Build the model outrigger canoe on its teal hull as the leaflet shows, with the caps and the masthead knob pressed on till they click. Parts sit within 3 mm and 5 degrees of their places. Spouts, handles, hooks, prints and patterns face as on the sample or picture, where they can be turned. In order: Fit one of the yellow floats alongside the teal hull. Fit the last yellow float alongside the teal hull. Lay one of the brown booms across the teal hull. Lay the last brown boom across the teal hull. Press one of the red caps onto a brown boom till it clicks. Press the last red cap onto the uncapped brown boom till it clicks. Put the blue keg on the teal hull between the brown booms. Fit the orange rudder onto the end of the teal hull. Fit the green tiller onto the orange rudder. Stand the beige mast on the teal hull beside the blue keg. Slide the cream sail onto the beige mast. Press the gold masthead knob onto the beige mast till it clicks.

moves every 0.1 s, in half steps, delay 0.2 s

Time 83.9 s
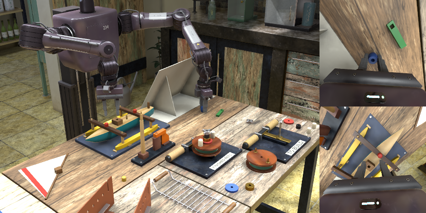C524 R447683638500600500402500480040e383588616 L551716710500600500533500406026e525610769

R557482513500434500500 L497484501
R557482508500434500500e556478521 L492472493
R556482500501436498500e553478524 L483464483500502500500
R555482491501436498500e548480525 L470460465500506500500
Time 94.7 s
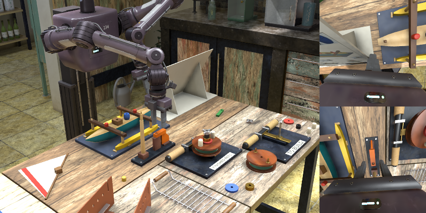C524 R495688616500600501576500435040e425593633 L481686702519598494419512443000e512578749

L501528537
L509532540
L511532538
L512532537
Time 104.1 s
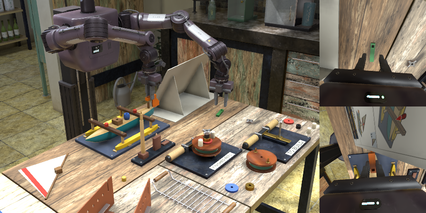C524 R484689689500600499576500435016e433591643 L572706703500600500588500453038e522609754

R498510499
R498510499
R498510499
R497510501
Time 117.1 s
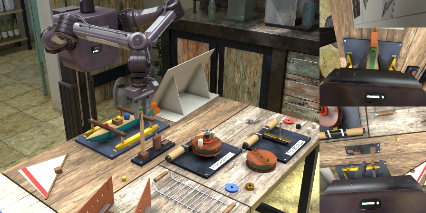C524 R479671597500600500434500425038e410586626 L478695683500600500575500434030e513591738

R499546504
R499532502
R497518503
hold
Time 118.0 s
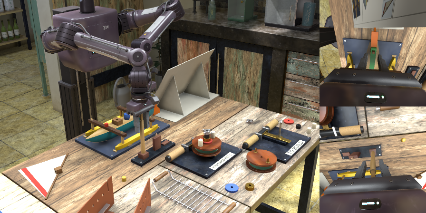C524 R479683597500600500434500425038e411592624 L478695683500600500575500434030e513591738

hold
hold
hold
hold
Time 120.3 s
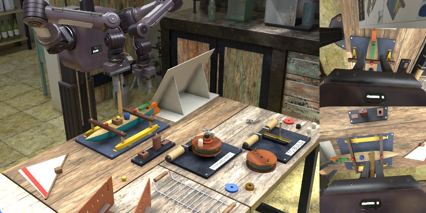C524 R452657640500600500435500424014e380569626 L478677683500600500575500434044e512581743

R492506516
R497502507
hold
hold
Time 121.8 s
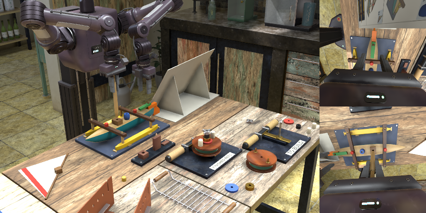C524 R447661647500600501435501424014e379571625 L478677683500600500575500434044e512581743

hold
R499500502
R499506502
R499510502499498502500
R499510502
R501508503
R499510502
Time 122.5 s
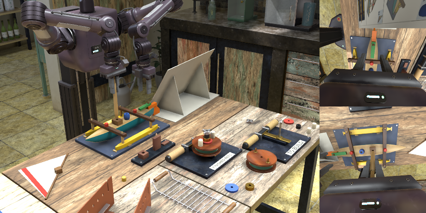C524 R447662647499600500435500424014e379571624 L478677683500600500575500434044e512581743

R499510502
R499510504
R499510504
R497512503
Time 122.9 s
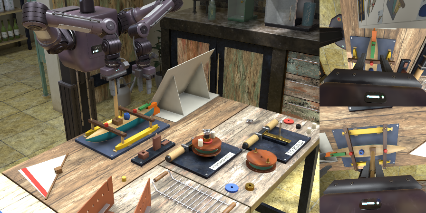C524 R448665647500600500435500424014e381572624 L478677683500600500575500434044e512581743

R499512504
R499512502
R499512502
R499512504
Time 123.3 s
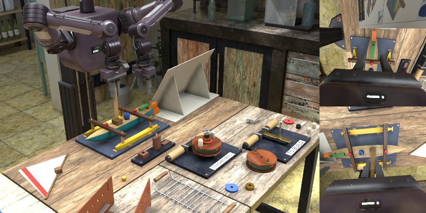C524 R448667647500600500435500424014e382573623 L478677683500600500575500434044e512581743

R499508504
R499504504
hold
hold
R499500502500500500515
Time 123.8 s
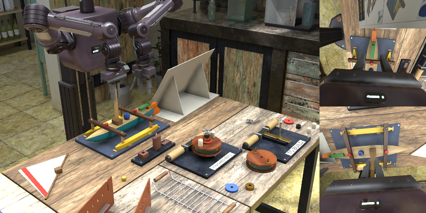C524 R448669647500600500435500424014e382574623 L478677683500600500575500434044e512581743

R499498502
hold
hold
hold
R499498504
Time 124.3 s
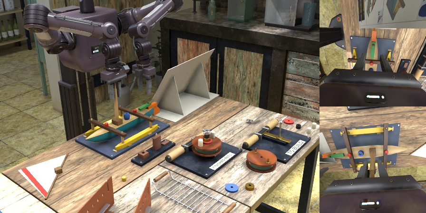C524 R448669647500600500435500424029e382574623 L478677683500600500575500434044e512581743

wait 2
R499490502 L500490513
R499480502 L499478525
R499468504 L498466540
R499456504e491480512 L498462546
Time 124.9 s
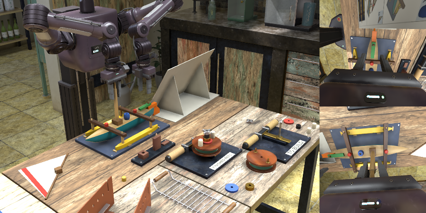C524 R448667647500600500435500424029e381573623 L478676684500600500575500434044e512580746

R499444504e487476517 L497464542e497470542
R499438502e487476517 L499474532e490464533
R499436502e488472521 L498486516e492478516
R500438500500502500511e489462530
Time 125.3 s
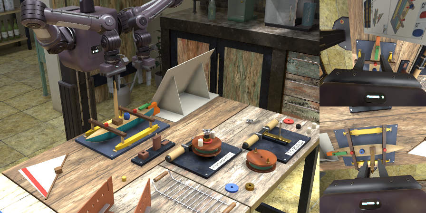C524 R448659647500600500435500424029e378569625 L478669692500600499575499434044e513576753

R507444492e496466528 L499500502
R516456485500504500500e507478520
R524482471500512500500
R532510454500516500500
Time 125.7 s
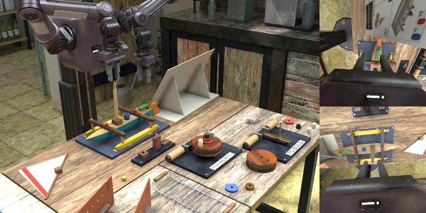C524 R448645646500600500435500424029e375562631 L477667694500600500575500434044e512573755

R534544442500518500500
R532570437500522500500
R521588444500520500500
R512598457498516499500
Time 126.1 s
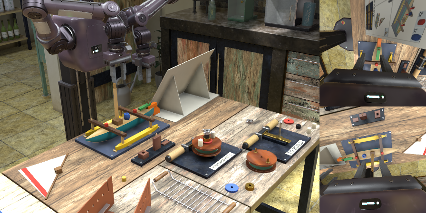C524 R456649635500600500426500433040e383566629 L478668694500600500575500434044e512573756

R500594472498512499500e521554467
R493582485499508497500e513552471
R492562493499506497500e508538479
R494540498e508530486
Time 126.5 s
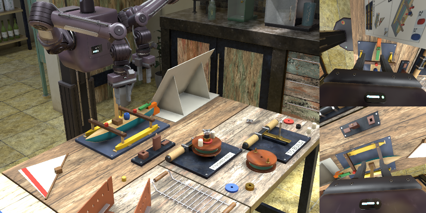C524 R458670626499600500418500442040e388576622 L478668694500600500575500434044e512573756

R497518501e505520491
R499504502500500500500
hold
R499498504
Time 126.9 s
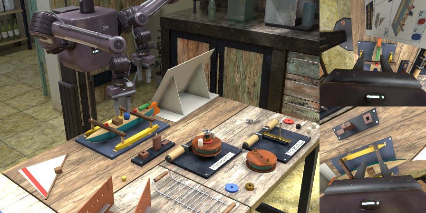C524 R457677625500600500417500444040e388580620 L477668694500600500575500434044e512573756

hold
B499496503
B497489507
B495481512
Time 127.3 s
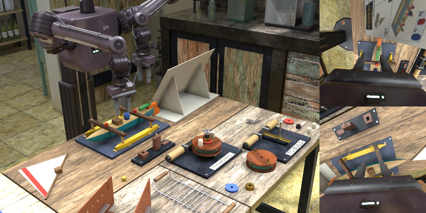C524 R458677625500600500417500444040e388580620 L477668694500600500576500435044e511573756

B494474517
B492467522
B491460527
B490455530
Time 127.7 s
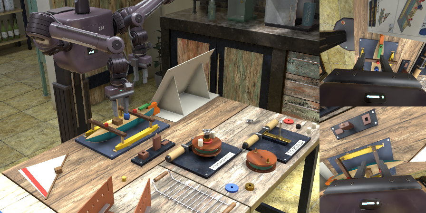C524 R455677623500600500420500440040e386580615 L472668692500600500578500438044e505573755

B489450534
B487445537
B487441539
B487438541
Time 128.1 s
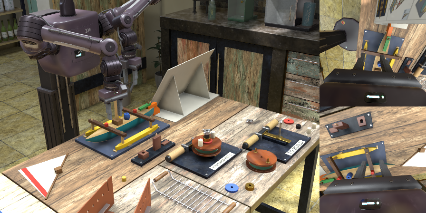C524 R449677615500600500426500433040e381580603 L460668686500600500584500446044e487573753

B486437542
B486436543
B486436543
B486437542
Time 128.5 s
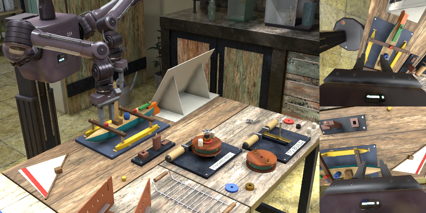C524 R442677604500600500436500423040e376580580 L442668675500600500591500458044e457573744

B486438541
B487441539
B488445537
B489449534
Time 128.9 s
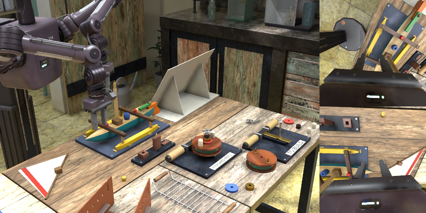C524 R436677593500600500447500415040e375580561 L427667664500600500595500470044e434573734

B490454531
B491460527
B492467523
B493473518
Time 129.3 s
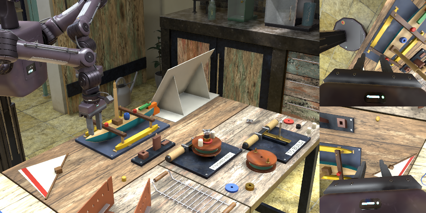C524 R434677585500600500454500411040e376580549 L419668655500600500598500478044e421574727

B495480513
B497488508
hold
hold
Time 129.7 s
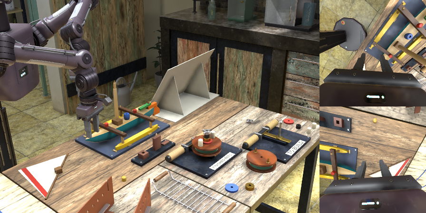C524 R433677580500600500459500409040e377580540 L414667649500600500599500484044e411574720

hold
hold
hold
hold
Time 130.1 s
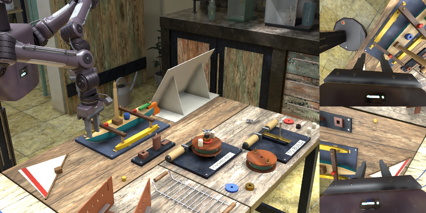C524 R433677581500600500459500409040e376580540 L414668650500600500599500484044e411573720

hold
hold
hold
R505506498500506500500 L495506490497504503500
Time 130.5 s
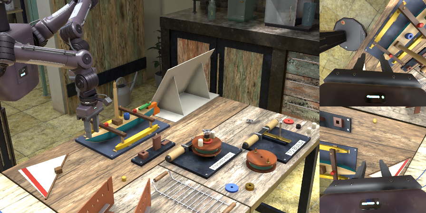C524 R433677580500600500459500409040e376580540 L414667649500600500599500484044e411573720

R514516490500514500500 L491514473495510507500
R527528480500524500500 L489526451492516510500
R541540471500534500500e529544502 L486536430489522513500
R552552464500544500500e535556504 L482546412483526517500
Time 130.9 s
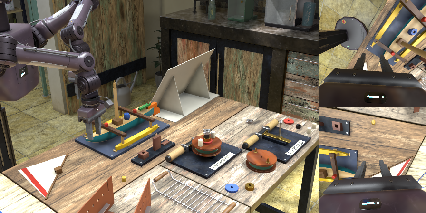C524 R435680579500600500452500412040e378581540 L413670645497600498598503478044e412575718

R559562458498550499500e539552515 L478552400478530519500
R561564457499554497500e542550524 L475554397476532519500
R560562459499554497500 L475554397474532518500
R553554462499546497500 L475552397472532517500e515560431
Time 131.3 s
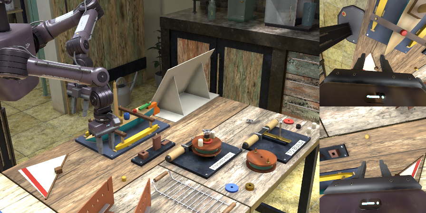C524 R448692570499600500425499434040e384591542 L409681625482597487590511458044e418583706

R545542470501538498500e531558525 L477552397473532515500
R531530480500528500500e523550519 L477552397471530515500
R516520487498518499500 L478550400469528514500
R508506496 L480544411470526510500
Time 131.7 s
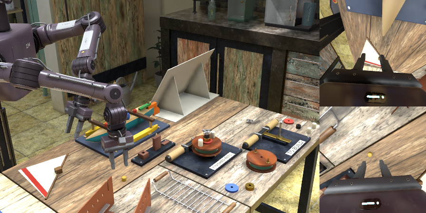C524 R459704562500600501408500462040e391603546 L405693602465590475575511435044e422596691

L483536425474522507500
L488526446481514506500
L492516465488508504500
L495506485493504502500
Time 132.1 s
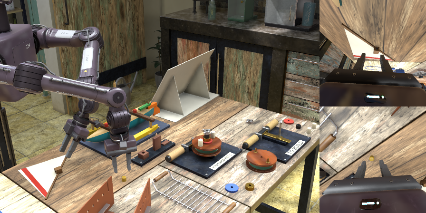C524 R461706561500600500406500467040e393606548 L401702583452581466561503421044e421610677

hold
L499498504
hold
hold
